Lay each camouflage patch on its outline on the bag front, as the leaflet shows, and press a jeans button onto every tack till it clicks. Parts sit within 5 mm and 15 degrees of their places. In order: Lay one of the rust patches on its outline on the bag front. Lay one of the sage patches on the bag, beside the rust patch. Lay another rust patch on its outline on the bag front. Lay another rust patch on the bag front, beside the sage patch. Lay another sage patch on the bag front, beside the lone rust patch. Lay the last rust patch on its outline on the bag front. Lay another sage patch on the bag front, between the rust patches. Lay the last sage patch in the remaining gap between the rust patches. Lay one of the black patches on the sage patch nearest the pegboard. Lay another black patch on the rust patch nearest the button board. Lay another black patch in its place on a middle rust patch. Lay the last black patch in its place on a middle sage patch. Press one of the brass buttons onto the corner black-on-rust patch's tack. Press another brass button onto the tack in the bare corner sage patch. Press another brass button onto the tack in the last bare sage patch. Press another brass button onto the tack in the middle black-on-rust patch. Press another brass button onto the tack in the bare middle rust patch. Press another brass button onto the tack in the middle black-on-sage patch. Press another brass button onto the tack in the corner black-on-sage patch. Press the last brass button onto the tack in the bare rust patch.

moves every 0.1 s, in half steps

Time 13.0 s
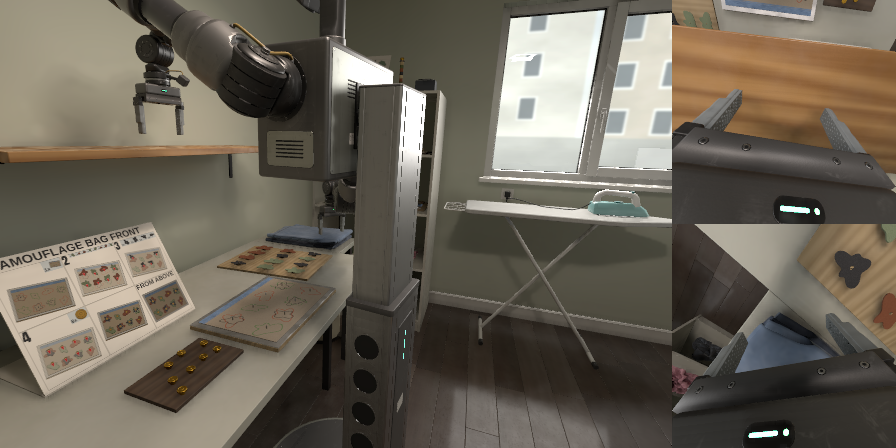C513 R489606658500600500419500442110e508554585 L373497508500600500456500410110e390421449

B500500581
B500500578
B500500575
B500500569
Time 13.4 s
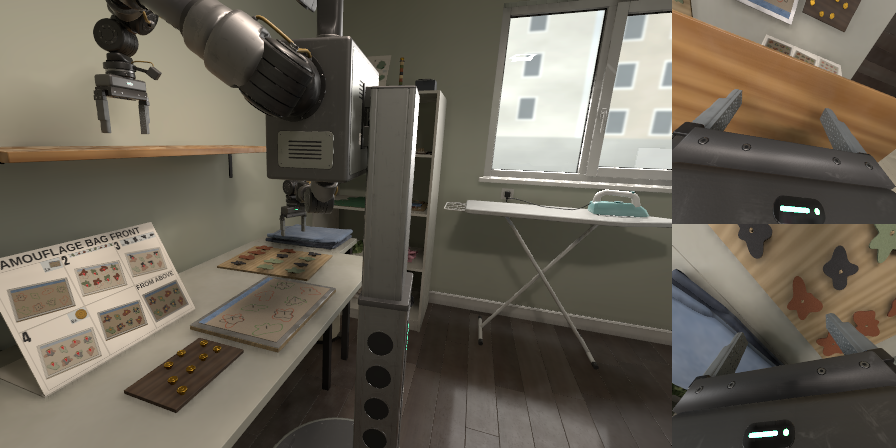C513 R446606648500600500434500425110e482554582 L368497476500600500478500402110e398421422

B500500563
R501502502 B500500556
B500500546
R504500501 L501500502 B500499536
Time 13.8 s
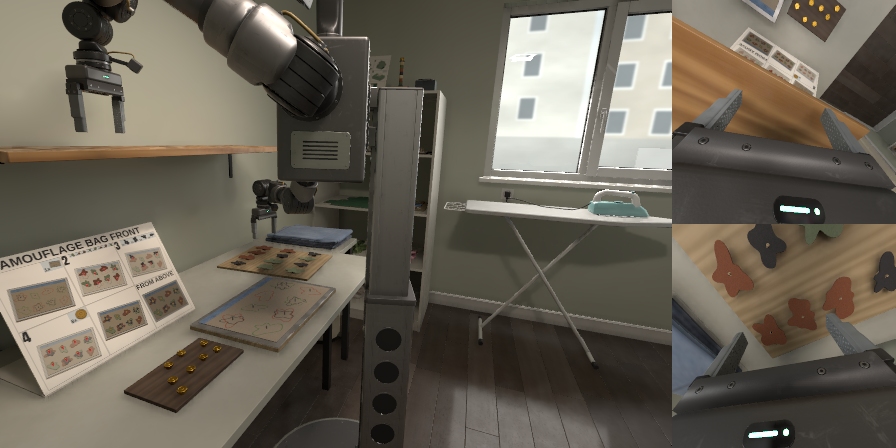C513 R417606635500600500448500415110e464554576 L369497452500600500495500400110e408421404

B500499525
R503500503 B500499514
R503500503 L501498504
hold
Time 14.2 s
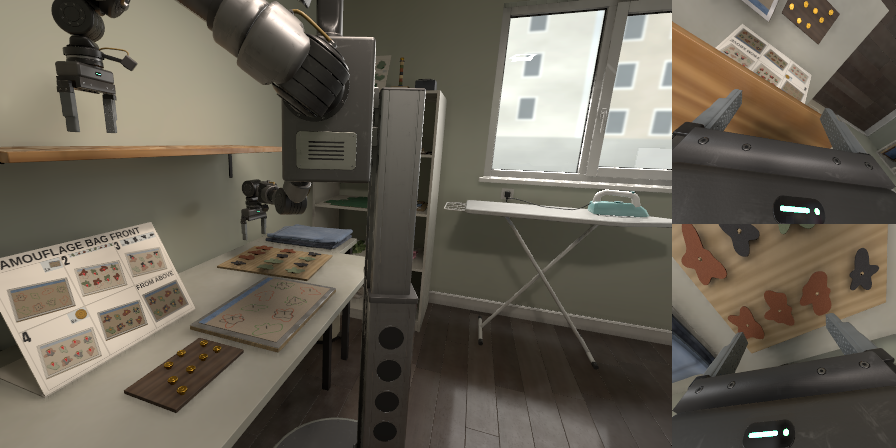C513 R410606631500600500452500412110e459554573 L371497446500600500500500400110e412421399

hold
R500500500
hold
hold
